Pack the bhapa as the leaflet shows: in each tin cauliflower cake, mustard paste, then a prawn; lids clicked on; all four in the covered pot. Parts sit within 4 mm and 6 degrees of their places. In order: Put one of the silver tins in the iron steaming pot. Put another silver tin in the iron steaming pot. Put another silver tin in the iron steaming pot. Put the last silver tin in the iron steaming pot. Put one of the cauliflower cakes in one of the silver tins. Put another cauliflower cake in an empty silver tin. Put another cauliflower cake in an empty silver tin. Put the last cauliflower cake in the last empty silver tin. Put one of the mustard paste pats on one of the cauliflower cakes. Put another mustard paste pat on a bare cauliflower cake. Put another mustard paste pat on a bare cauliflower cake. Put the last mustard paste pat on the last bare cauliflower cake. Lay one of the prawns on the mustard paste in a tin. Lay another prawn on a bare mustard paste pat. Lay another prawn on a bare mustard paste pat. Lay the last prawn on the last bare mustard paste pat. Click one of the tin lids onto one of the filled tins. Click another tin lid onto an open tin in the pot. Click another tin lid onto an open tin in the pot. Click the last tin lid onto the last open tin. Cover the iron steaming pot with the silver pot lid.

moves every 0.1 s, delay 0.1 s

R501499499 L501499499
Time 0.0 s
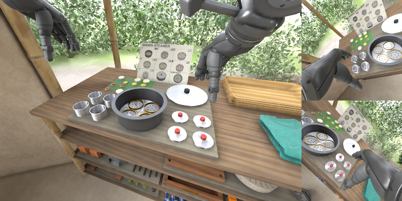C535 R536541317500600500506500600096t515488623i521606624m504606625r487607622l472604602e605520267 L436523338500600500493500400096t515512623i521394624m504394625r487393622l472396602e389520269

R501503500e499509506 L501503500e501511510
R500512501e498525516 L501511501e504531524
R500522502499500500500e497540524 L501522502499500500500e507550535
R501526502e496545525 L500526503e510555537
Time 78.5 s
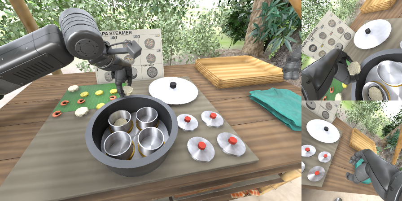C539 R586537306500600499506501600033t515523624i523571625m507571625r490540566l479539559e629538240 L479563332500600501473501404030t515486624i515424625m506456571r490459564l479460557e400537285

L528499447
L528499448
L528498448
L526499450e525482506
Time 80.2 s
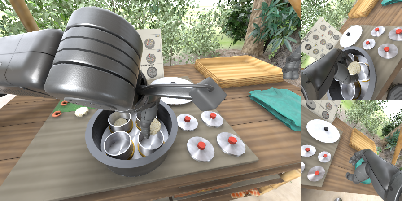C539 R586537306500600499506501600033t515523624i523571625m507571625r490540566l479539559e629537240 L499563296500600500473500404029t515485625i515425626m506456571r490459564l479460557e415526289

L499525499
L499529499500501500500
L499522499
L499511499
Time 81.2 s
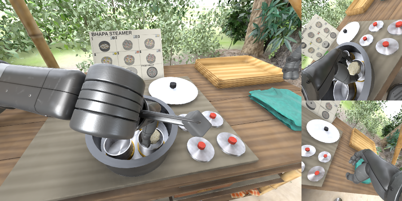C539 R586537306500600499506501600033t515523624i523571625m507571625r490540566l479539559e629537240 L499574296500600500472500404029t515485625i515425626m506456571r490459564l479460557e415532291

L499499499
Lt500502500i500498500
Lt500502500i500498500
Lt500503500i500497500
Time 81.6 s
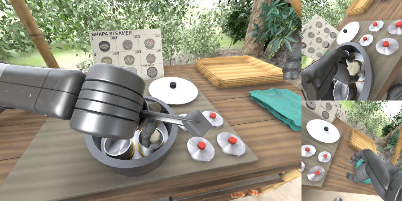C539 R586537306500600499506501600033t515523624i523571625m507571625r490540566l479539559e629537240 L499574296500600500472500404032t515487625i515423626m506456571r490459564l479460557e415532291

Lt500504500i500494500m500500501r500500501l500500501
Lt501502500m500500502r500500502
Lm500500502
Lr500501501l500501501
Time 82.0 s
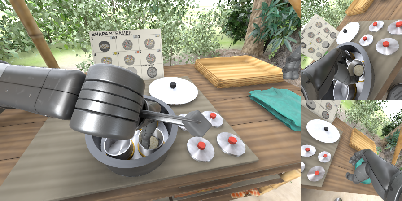C539 R586537306500600499506501600033t515523624i523571625m507571625r490540566l479539559e629537240 L499574296500600500472500404038t515490625i515417626m506456573r490459565l479460558e415532291

Lm500500501
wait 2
L498485500500499500500t500501500i500499500
L495472502500498500500
L484469511500496500500e488487489
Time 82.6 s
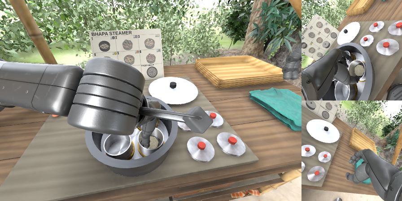C539 R586537306500600499506501600033t515523624i523571625m507571625r490540566l479539559e629537240 L498569297500600500474500404039t516491625i515416626m506456574r490460566l478461559e415529290

L472476521500494500500
L461486530500493500500
L455494534500493500500
L453499536500493500500
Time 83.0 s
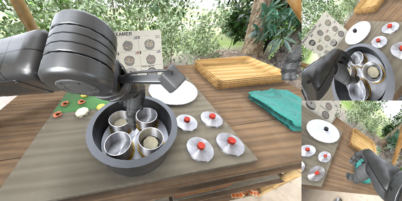C539 R586538307500600499506501600033t515523624i523571625m507571625r490540566l479539559e629538240 L485563308500600500482500402039t516491625i515416626m506456574r490460566l478461559e403531285

L454499536500493500500
L454499535501493500500
L454499535501493500500e475510483
L454500535501493500500
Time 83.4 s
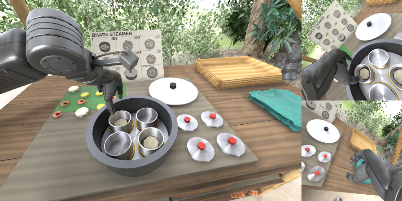C539 R586537307500600499506501600033t515523624i523571625m507571625r490540566l479539559e629538240 L467563322500600500491500400039t516491625i515416626m506456574r490460566l478461559e391537278

L454499536500493500500
L454500536501493500500
L454502535501492500500
L455505535501493500500
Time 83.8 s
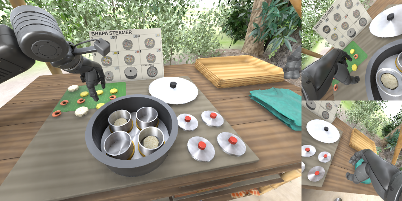C539 R586537306500600499506501600033t515523624i523571625m507571625r490540566l479539559e629537240 L449563337500600500501500400039t516491625i515416626m506456574r490460566l478461559e385541273

L455507535500493500500e493506494
L454509536500493501500
L455509535501493501500
L456510534501493500500
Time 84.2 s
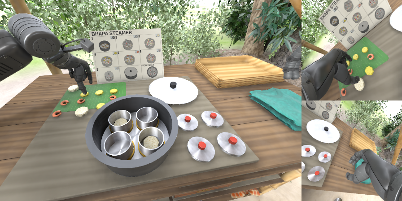C539 R586537306500600499506501600033t515523624i523571625m507571625r490540566l479539559e629537240 L431566351500600499511499401039t516491625i515416626m506456574r490460566l478461559e383544272

L456510534501492500500
L456510535501492500500
L456510535501493500500e507502508
L456510535501493500500
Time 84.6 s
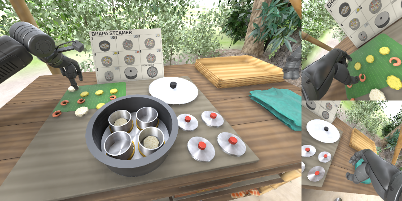C539 R586537306500600499506501600033t515523624i523571625m507571625r490540566l479539559e629537240 L416571364500600499520499402039t516491625i515416626m506456574r490460566l478461559e384546273

L456509535501493501500
L458511534501493501500
L461510532501494500500
L472513523501495500500
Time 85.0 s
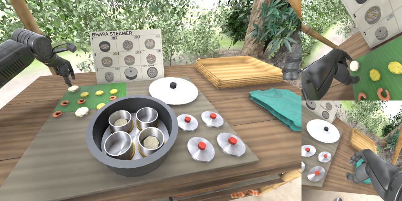C539 R586537306500600499506501600033t515523624i523571625m507571625r490540566l479539559e630538240 L396576380500600499530499405039t516491625i515416626m506456574r490460566l478461559e391547281

L484516513
L495511505502498501500
hold
hold
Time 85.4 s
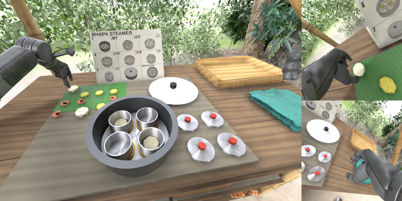C539 R586537306500600499506501600033t515523624i523571625m507571625r490540566l479539559e630538239 L392581383500600500533500406039t516491625i515416626m506456574r490460566l478461559e393549283

L501498499500500500500
hold
hold
hold
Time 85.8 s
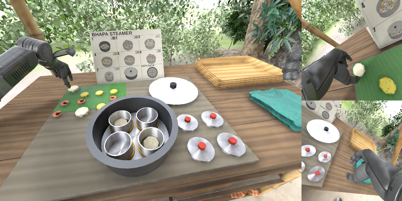C539 R586537306500600499506501600033t515523624i523571625m507571625r490540566l479539559e630538240 L392581383500600500533501406039t516491625i515416626m506456574r490460566l478461559e393549283

hold
L501498499
L502498499
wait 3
L500510499
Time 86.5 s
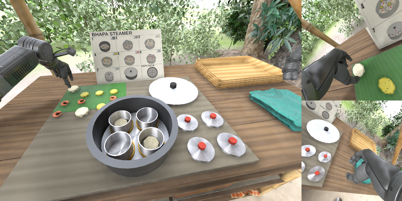C539 R586537306500600499506501600033t515523624i523571625m507571625r490540566l479539559e629538240 L392581383500600500533501406039t516491625i515416626m506456574r490460566l478461559e393549283

L501521499
L500525499
L500518499e497506498
L499509498
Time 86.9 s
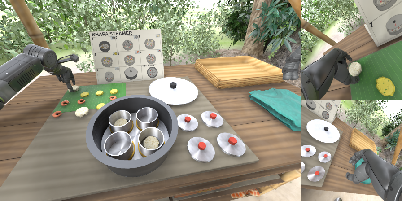C539 R586537306500600499506501600033t515523624i523571625m507571625r490540566l479539559e630538239 L393588384500600500533501406039t516491625i515416626m506456574r490460566l478461559e392552282

hold
hold
Lt499500500
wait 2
Lt500498500i500502500
Lt500496500i500504500
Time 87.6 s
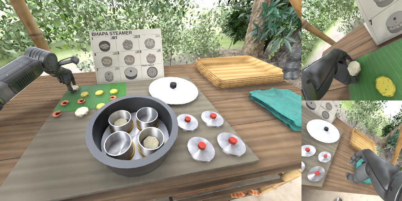C539 R586537306500600499506501600033t515523624i523571625m507571625r490540566l479539559e629537240 L392590383500600500533500406039t515491625i515416626m506456574r490460566l478461559e392552282

Li500504500
Lt500496500i500505500
Lt500496500i500505500
Lt500496500i500505500
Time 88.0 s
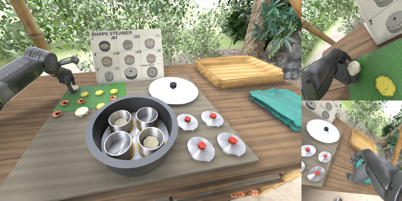C539 R586537306500600499506501600033t515523624i523571625m507571625r490540566l479539559e629538240 L392590383500600500533500406034t515489625i515422626m506456574r490460566l478461559e392552282

Lt500496500i500506500
Lt500495500i500506500
Lt500499500i500502500
Lt500498500i500504499m500500499r500500499
Lt500497500i500505499m500500498l501499499
Lr500499498
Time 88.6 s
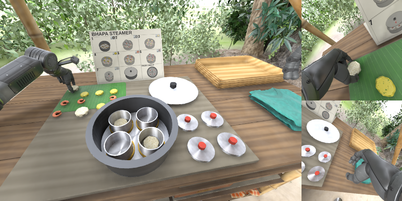C539 R586537306500600499506501600033t515523624i523571625m507571625r490540566l479539559e629538240 L392589383500600501533501406032t515487625i515424626m506456573r490460565l479461559e392552282

Ll500500499
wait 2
L500494499
L501487499
L506477496
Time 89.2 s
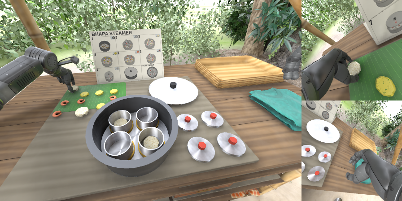C539 R586537306500600499506501600033t515523624i523571625m507571625r490540566l479539559e629538240 L392589383500600500533500406031t515487625i515425625m506456572r490459564l478461558e392552282

L514472491
L528474482
L541479474
L547483470e490492489
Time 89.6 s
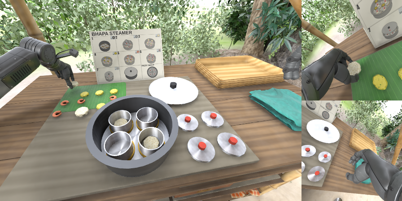C539 R586537306500600499506501600033t515523624i523571625m507571625r490540566l479539559e629537239 L398580380500600501533501406031t515487625i515426625m506456572r490459564l478461558e390549280

L549484469
L549484469
L549485469
L549484469
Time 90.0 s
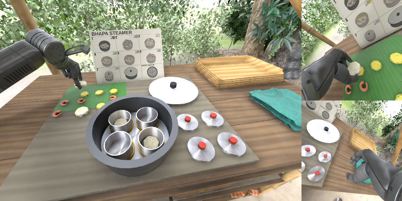C539 R586537306500600499506501600033t515523624i523571625m507571625r490540566l479539559e629537240 L419573367499600501533501406030t515487625i515426625m506456572r490459564l478461558e387545277

L550484469e508489505
L550483469e511487507
L549484469e514487509
L549485469e517488511
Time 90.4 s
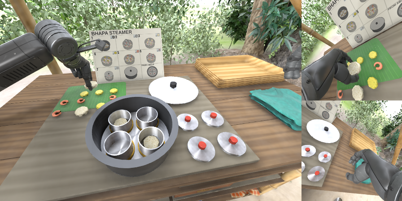C540 R586537306500600499506501600033t515523624i523571625m507571625r490540566l479539559e629537240 L436568356499600501533501406030t515487625i515426625m506456572r490459564l478461558e390541278

L549486469e520486512
L549490469e524487514
L549493469e525488514
L550496468e527488514
